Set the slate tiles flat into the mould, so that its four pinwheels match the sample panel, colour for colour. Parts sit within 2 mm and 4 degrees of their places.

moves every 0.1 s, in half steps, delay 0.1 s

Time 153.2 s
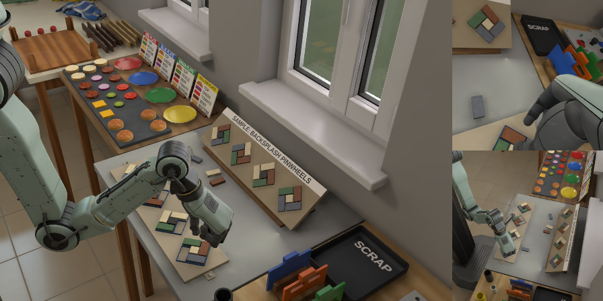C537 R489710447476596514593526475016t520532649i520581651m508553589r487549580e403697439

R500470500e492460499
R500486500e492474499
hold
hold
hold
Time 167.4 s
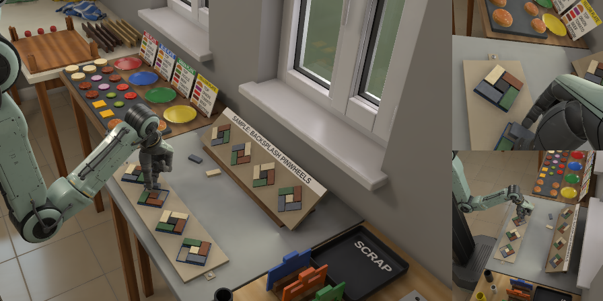C537 R446721507494596474524527593007t520537648i521573650m508553582r487549572e389692440

R499508498503500500500
R499514498
R499512498
R500508500
R498506501
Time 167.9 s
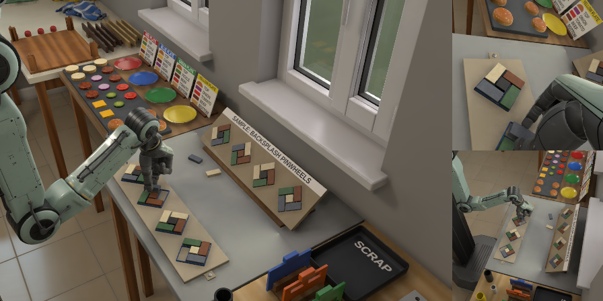C537 R446723506494597475524526594007t520537648i521573650m508553582r487549572e388692439

R497504503t501502500
R498502501501500504500t500501500i500499500
R503504500502500509500t499500500i500501500
R504504499502500509500t500499500
Ri500501500
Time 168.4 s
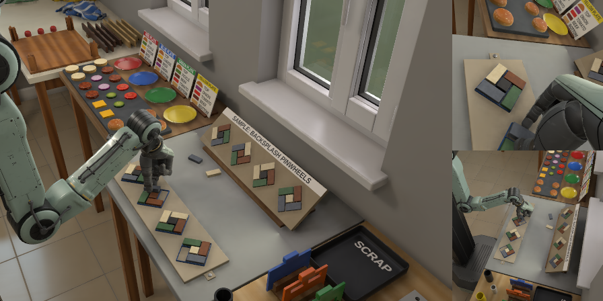C537 R446724507490597476523526594009t519535649i522574650m508553582r487549572e389692439

R500500500t500499500i499502500
Rt500497500i499505500
Rt500498500
Rt500500499i499505500
Rt500501500
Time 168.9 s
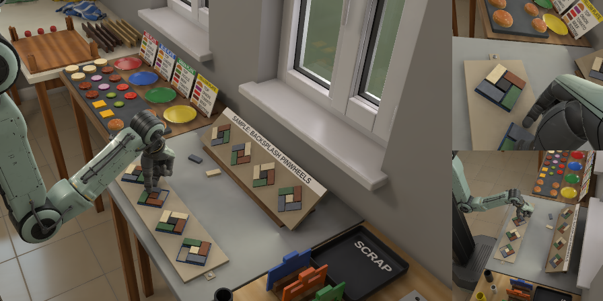C537 R446724507489597476522526594012t519533648i521577649m508553582r487549572e389692440

Ri500504501
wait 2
R500502500
hold
R500500500i499503501
R500484500
R504470502
R520472511503492500500t500499500m500500503r500499503
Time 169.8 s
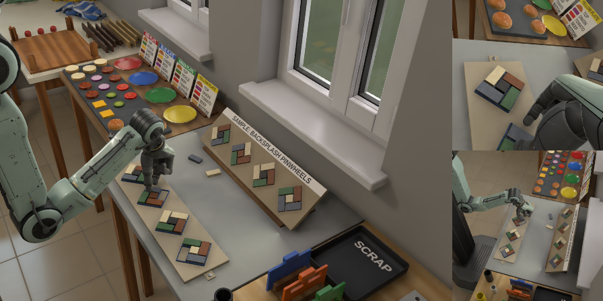C537 R447720507489597476523525594014t519534649i521581651m508553582r487549572e390692441

R540482521507484499500i500500499m500499504r500499505
R563490530510476499500i500499499m500500506r500499505
R579496540513470499500t500499500m500500503r500500504
R588500543516468500500m500500503
R588500543517466501500m500500502
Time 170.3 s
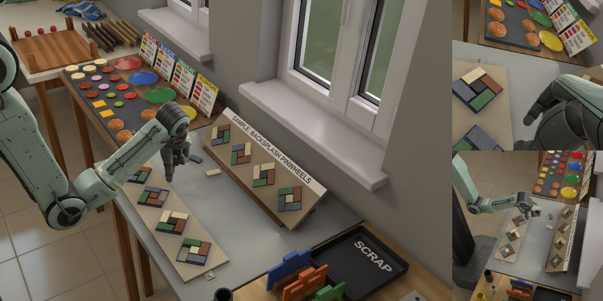C537 R465718516494599484499516599014t519533648i521580650m508552588r487548579e407690451

R586500542515466502500
R584502541515468502500m500501501
R577510537513472502500
R567520532513474502500
R551524525510480502500
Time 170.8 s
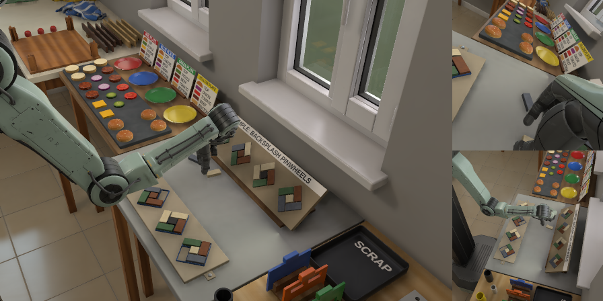C537 R487721527493600496469502595015t519532648i521580650m508552590r487548579e431680462

R536522517506488500500
R518514508503494500500
R505504503502498499500
hold
hold
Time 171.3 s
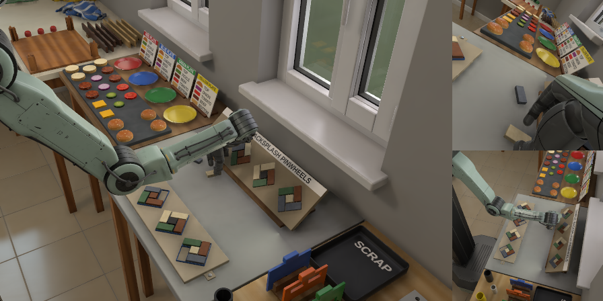C537 R492724530493600498463499593015t519532648i521580650m508553590r487548579e436676464

R497512500
R497522500t500501500
R497520500t500504500i500496500
R499514498
Rt500500501i500499500
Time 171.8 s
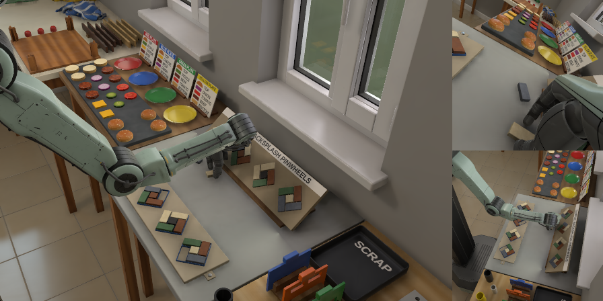C537 R491728530493600498463499593010t519535648i521577650m508553590r487548579e436677464

Rt500503499i500497499m500500498r500500499
Rt500504499i500497499m500499496r500500497
Rm500500496r500500496
Rm500500496
Rm500500497r500501497
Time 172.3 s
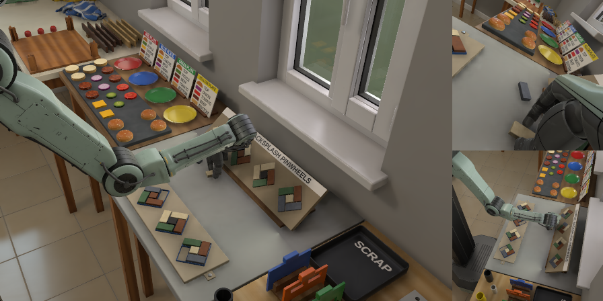C537 R491728530493600498463499593008t520537648i521575649m508553585r487548575e436677464

Rm500500497
hold
Rr500500499
Rm500500499
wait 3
R500498500
R500484500
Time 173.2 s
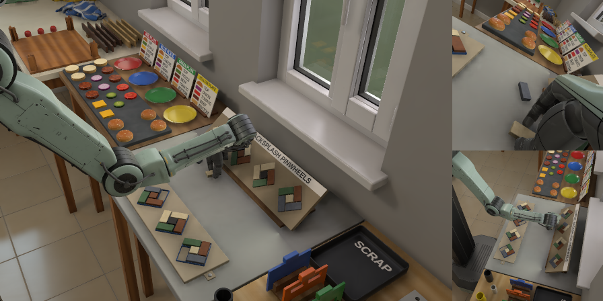C537 R491728530493600498463499593007t519538648i521575649m508553582r487549573e435677464

R499468498500502500500i500498500
R492464494499516498500
R483468486496530498500
R472474480496544498500
R466480474495554497500
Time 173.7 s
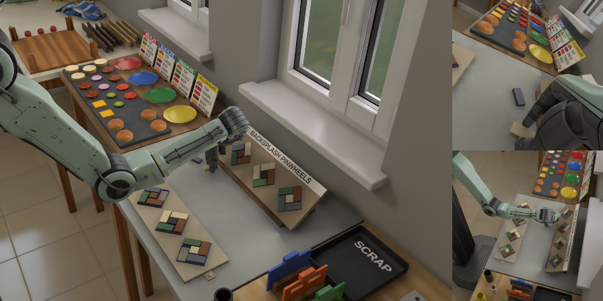C537 R488719527494600497484502599007t519538648i521575650m508553582r487549573e427682460

R464490471493560498500
R464498471492562499500
R462502472490564501500
R464500471490564501500
R464500471491564502500
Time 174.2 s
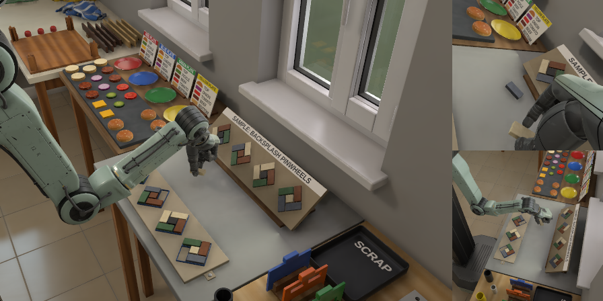C537 R478718518492599493543509590007t519538648i521575650m508553582r487549573e406690450

R464500471493564504500
R462502469491562505500
R464502468491562505500
R465500469492564507500
R465500469494564508500i501497500
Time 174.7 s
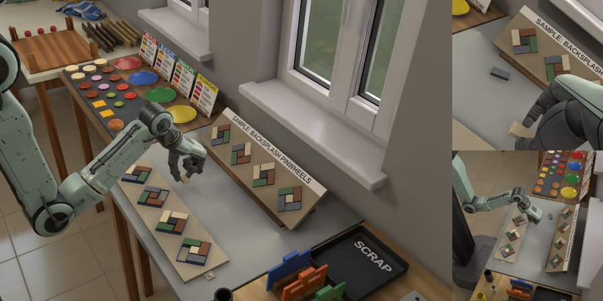C537 R467718510483598494586517547007t519538648i521575650m508553582r487549573e393692443

R465502469494564508500
R464502468494564508500i500497499
R467500471497558508500t501503500i500496499
R469502474497552508500i500497499
R476512478497542508500
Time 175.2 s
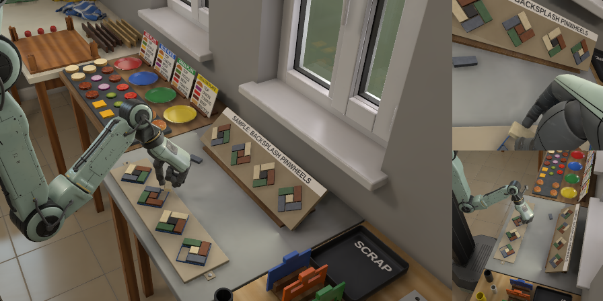C537 R458718502476597504597524492007t520538649i521575650m508553582r487549573e389692440

R483520486498528507500t500504499i500497499
R492516494498514504500
R497506500
hold
R500500500500500500500
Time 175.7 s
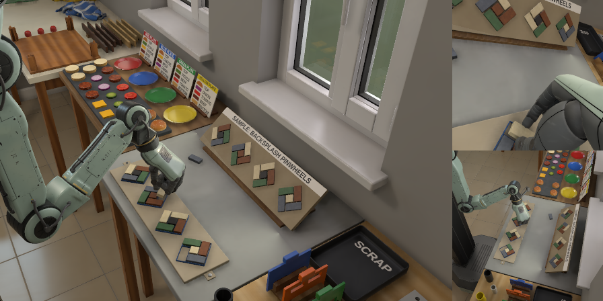C537 R455721500474596506594526479006t519538648i521575650m508553582r487549573e388692439

R500500500
hold
R500506500
R500512500
R500512500
R500508500
R501506502
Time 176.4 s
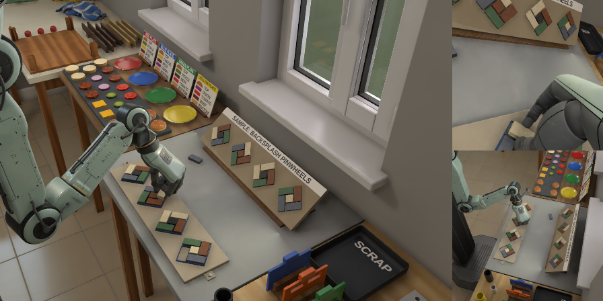C537 R455723500474596506594526479006t519538648i521575650m508553582r487549573e388692439

R503504503
R503502500504500499500t500501500i500499500
R500504497509500498500t500499500i500501500
R499502496509502498500
Rt500499500i500501500
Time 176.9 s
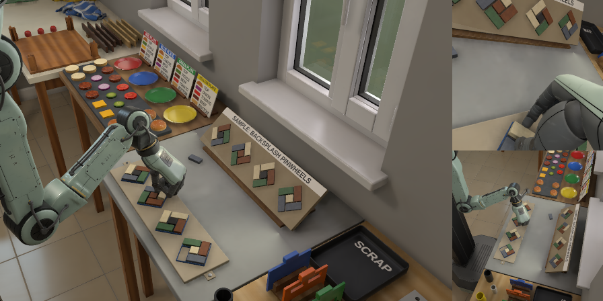C537 R456724500475596510594526479008t519537649i521575650m508553582r487549573e386692437

R500502500500500500500t500499500i499502500
Rt500496500i499504500m500500503r500499503
Rt500496500m500499504r500499504
Ri499505501m500500503
Ri499505501m500500502
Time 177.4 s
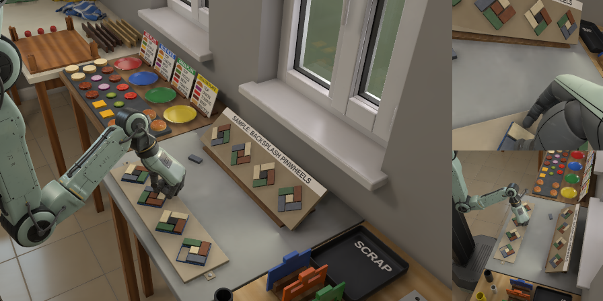C537 R456724500476596511594526479012t519533649i521577649m508552585r487548576e386692436

Ri499505501
Ri499505501
Ri499505501
hold
Ri499506501
R500500500
R500488500i499506501
R501474502t500499500i499506501
R507470518500504497500t500495500i499503500m500500501r500500501
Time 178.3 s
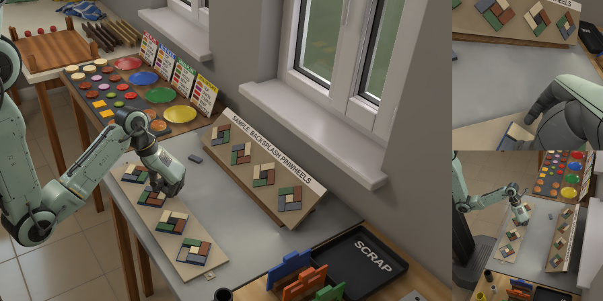C537 R456721500476596511594526479016t519533649i520584651m508552586r487548577e387692437

R516478539499510493500t501492500i500504499m500500502r500500502
R525490563496514490500t500490500i500506499m499500503r500500502
R531496582495518488500t500491500i500507500r500500502
R535498592495522485500
R535500592497522484500i500502500
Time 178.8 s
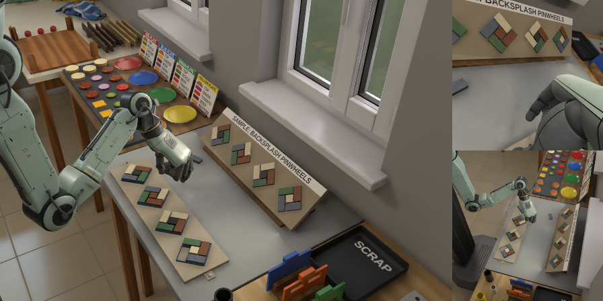C537 R463718518487599511592516464033t519520649i520592650m508552589r487548579e397691453

R535500592495522485500
R536502590495522485500
R532510586497520487500
R529520576495516488500
R523524557495512491500
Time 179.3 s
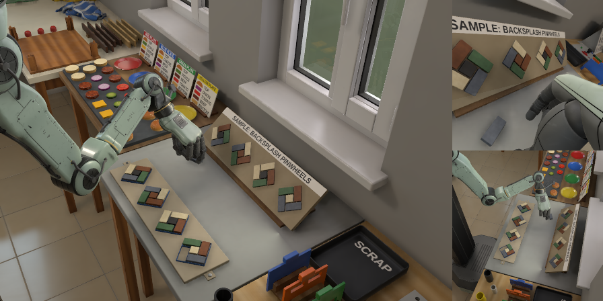C537 R473721542502600506585502447034t519520649i520593650m507552589r487548580e406683476

R516524539498510494500
R509516519
hold
R500500500
R499500498502500499500
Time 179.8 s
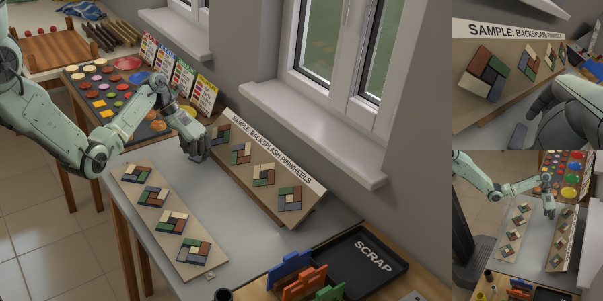C537 R475724547504600505582499443034t519520649i520593650m507552589r487548580e408680482

R500500500
hold
R500508500
R500518500t500502500i500499500
R501518502t500504500i500495500
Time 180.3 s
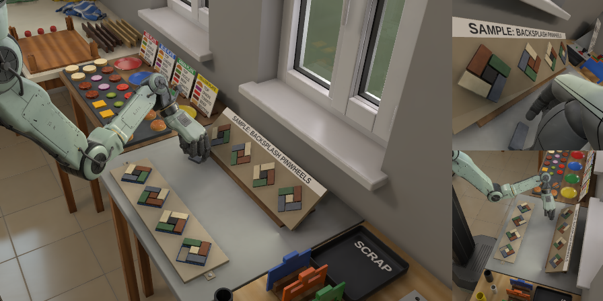C537 R475726547505600505582499443033t519520649i520593650m507552589r487548580e408680482

R501514502i500497500m500500499r500500499
Rt501500500i499499500m501500500r499500500
Rt500499500i499499500
Rt500504500i500495500m500500499r500500499
R500502500i501494499m500500497r500500496
Rt500506499i501495499m500500496
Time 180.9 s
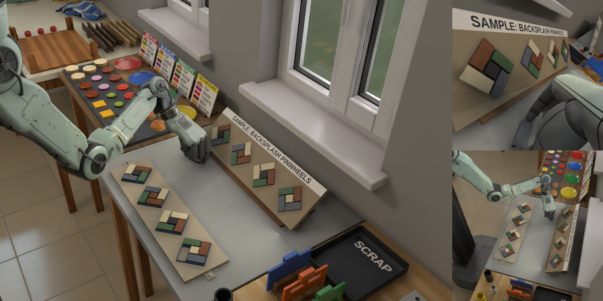C537 R476728548505600505582499443027t519523649i519588650m508552588r486548579e408680482

Ri500495499m500500496r500500496
Rm500500496r500501497
Rm500500497r500501497
Rm500501497r500501498
R502496499
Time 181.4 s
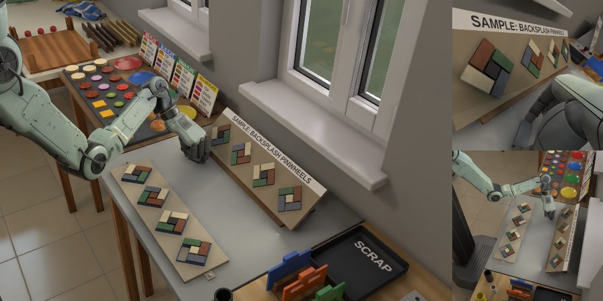C537 R476728548505600505582499443026t519524648i519586650m508552582r486549573e408680482

R502480499
R499464490500494500500
R498462464499480498500
R499470438496466498500
R499478419496458498500
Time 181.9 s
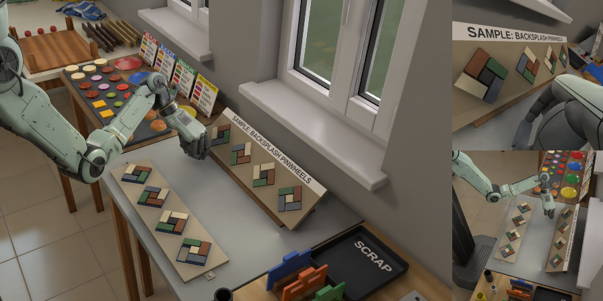C537 R476721542505600505588498452026t519524648i519586650m508553580r486550572e405685473

R499484411497452497500
R500492405496448495500
R498498403496448495500
R498502403496448495500
R498502409498450494500
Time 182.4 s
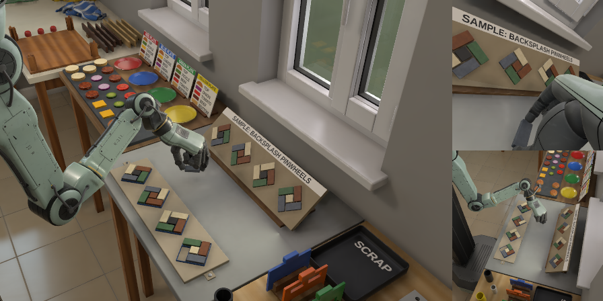C537 R475718517505600504600495498026t519524648i519586650m508553580r486550572e392692443

R499500416499454496500
R498500422499458496500
R498500430499464496500
R499500438497468497500
R499502440499468498500
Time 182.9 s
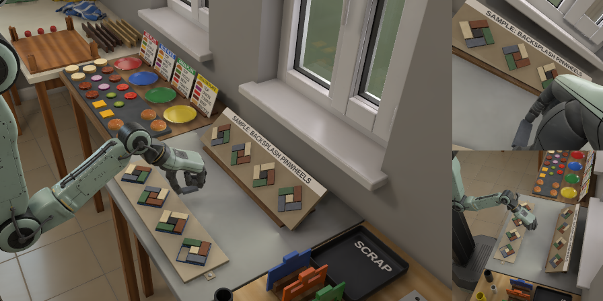C537 R475718495507600506592491538026t519524648i519586650m508553580r486550572e376691431

R499502440499468498500
R500500442499468496500
R500500442499468496500
R500500442500470497500
R500502442502468496500
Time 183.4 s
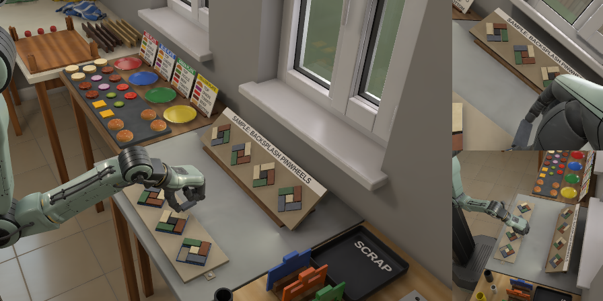C537 R475718479509599508576488564026t519524648i519586650m508553580r486550572e370691436

R499502440502466496500
R499500438500466497500
R500500436499466498500
R502500432499464498500
R501502422500458497500
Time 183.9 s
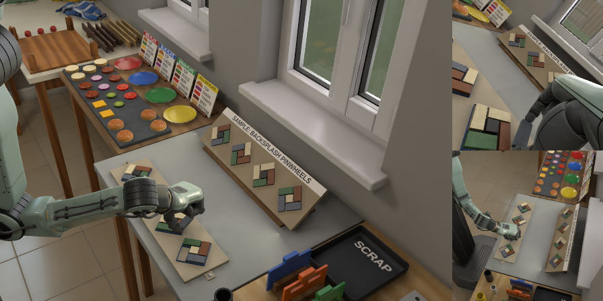C537 R474718462510599513551484584026t519524648i519586650m508553580r486550572e379692441

R502504416502454499500
R501510431500462500500t501505500
R499516453500474500500
R499512477498486501500
hold
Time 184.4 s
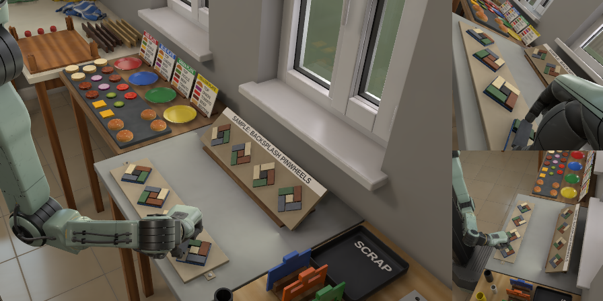C537 R474720444508598518521481596026t520524649i519586650m508553580r486550572e392692436

hold
hold
R501508502
R501514502498498501500
R500514500
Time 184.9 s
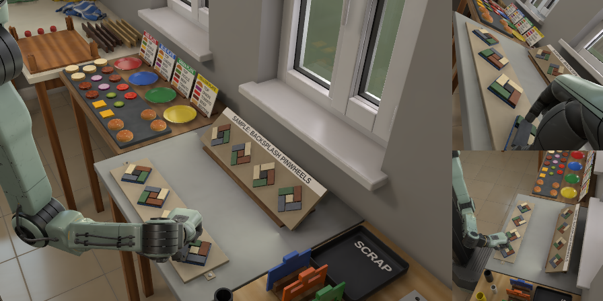C537 R474721444507598517520482596026t520524649i519586650m508553580r486550572e393692436

R500510500500500500500
R497506500
R496502498501500502500t500504500i500497500
R500502497501500507500t500501500i500499500
R504504499503500513500t500499500i500500499
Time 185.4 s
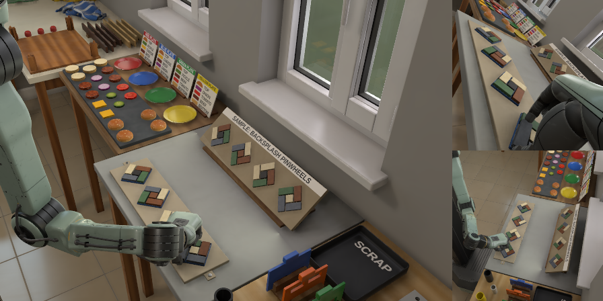C537 R474723444505598517520482596026t520525649i519587650m508553580r486550572e393692436

R504502499i500500499
R503502500501500504500t500498500i500501500
R500502500
Rt500495500i500503500
Rt500494500i500503500
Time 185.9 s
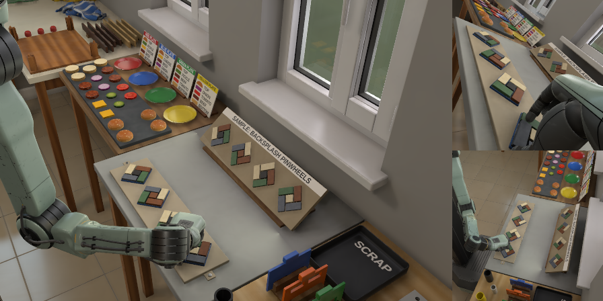C537 R474724444499598518521482596028t520524649i519589650m508553580r486550572e396692435

Rt500493500
Rt500494500
Rt499494500
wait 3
R500486500500500497500t500496501
R501466502498502494500t499494500i500502500m500500502r500500502
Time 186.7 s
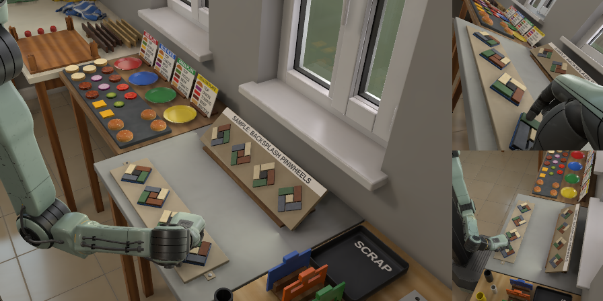C537 R474722444500598518521482596037t520516649i519591650m508553580r486550572e396692435

R509452508493512498500t500496500i500506500m500499505r500499504
R519444515488524505500t500496500i500508501m500499506r500499506
R528434523484534506500t500498500m500500506
R534426526481538503500i500503500r500500503
R527438522484532503500
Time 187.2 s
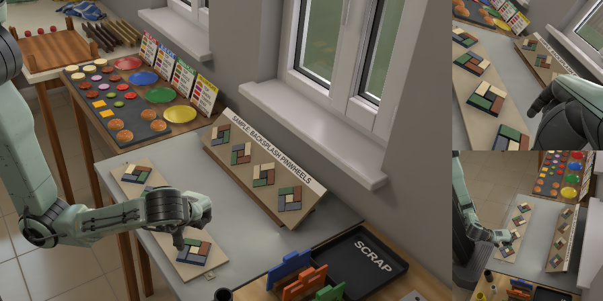C537 R480706448501600505544495590045t519512649i519600650m508552588r486549578e399692436

R517458514491522502500m500500501r500500501
R511480506496512501500
R504494502
hold
hold
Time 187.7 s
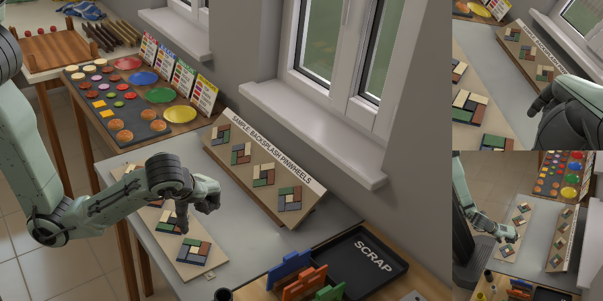C537 R483700450500600500553500585045t519512649i519600650m508552589r486549579e402691436

hold
hold
hold
hold
hold
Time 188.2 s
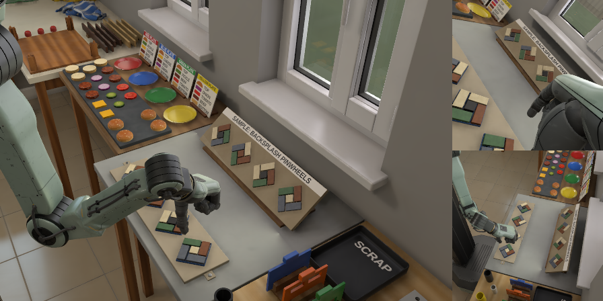C537 R483700450500600500553500585045t519512649i519600650m508552589r486549579e402691436

hold
hold
hold
hold
hold
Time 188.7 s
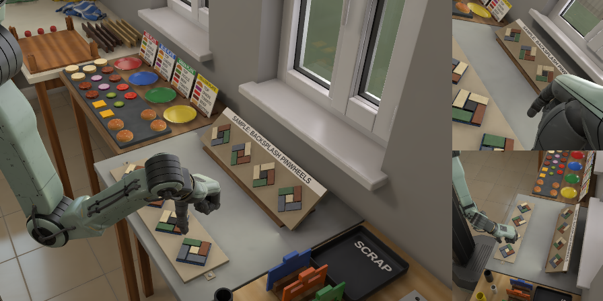C537 R483700450500600500553500585045t519512649i519600650m508552589r486549579e402691436

done
